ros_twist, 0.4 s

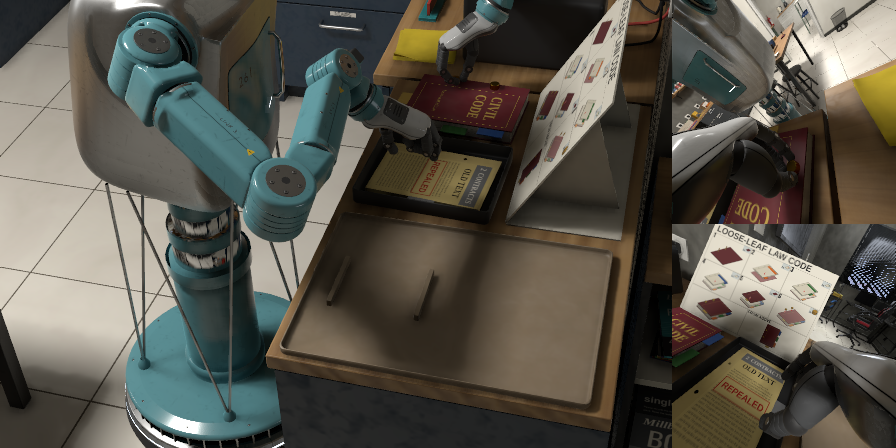R 436 -21 103, 2 33 -94, 100 -6 0, 37, tips 15 11 124, 15 82 126, 6 43 74. L 438 328 45, 0 -1 -100, 81 58 -1, 8, tips 14 -36 124, 24 -64 126, 6 -54 124. Base. Camera 806 -1446 1143, -27 73 -63, 95 30 -5

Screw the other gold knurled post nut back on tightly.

right_twist: {linear: {x: 0.000, y: 0.000, z: 0.000}, angular: {x: 0.00, y: 0.00, z: 0.00}}
right_gripper: {position: 0.037}
right_thumb: {thumb_x: 0.000, thumb_y: 0.000, thumb_z: 0.000}
right_index: {index_x: 0.000, index_y: 0.000, index_z: 0.000}
right_middle: {middle_x: 0.000, middle_y: 0.000, middle_z: 0.000}
left_twist: {linear: {x: 0.000, y: 0.000, z: 0.046}, angular: {x: 0.00, y: 0.00, z: 0.12}}
left_gripper: {position: 0.023}
left_thumb: {thumb_x: 0.002, thumb_y: 0.020, thumb_z: 0.000}
left_index: {index_x: -0.002, index_y: -0.018, index_z: 0.001}
left_middle: {middle_x: 0.001, middle_y: -0.026, middle_z: 0.002}
cmd_vel: {linear: {x: 0.000, y: 0.000}, angular: {z: 0.000}}
